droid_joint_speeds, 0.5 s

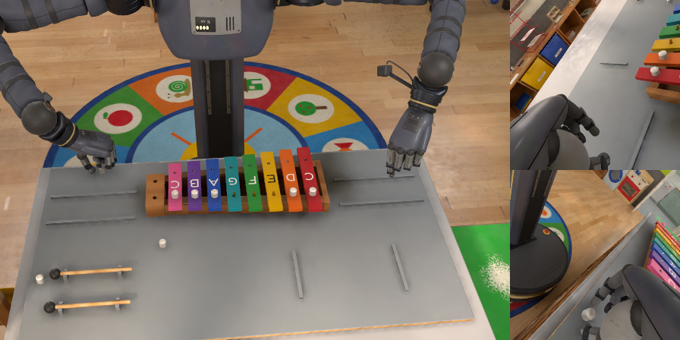R joints 65 78 -83 111 116 -68 -84, 367 -295 26, 0 -1 -100, -28 96 -1, 14, tips 15 26 124, 15 67 126, 6 43 74, -10 40 66, -21 39 59. L joints 107 79 -110 102 101 -50 -14, 522 375 140, 0 0 -100, -84 55 0, 14, tips 15 -27 124, 15 -68 126, 6 -43 74, -10 -40 66, -22 -39 59. Torso joints 633. Camera 1476 -10 1104, -70 6 -71, 7 100 1

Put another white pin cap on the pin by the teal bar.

[-0.01, 0.00, 0.00, 0.00, 0.00, 0.01, 0.00, 0.98, -0.001, 0.016, 0.000, 0.001, -0.011, 0.000, 0.000, 0.000, 0.000, 0.000, 0.000, 0.000, 0.000, 0.000, 0.000, 0.00, 0.00, 0.00, 0.00, 0.00, 0.00, 0.00, 0.85, 0.000, 0.000, 0.000, 0.000, 0.000, 0.000, 0.000, 0.000, 0.000, 0.000, 0.000, 0.000, 0.000, 0.000, 0.000, 0.000]
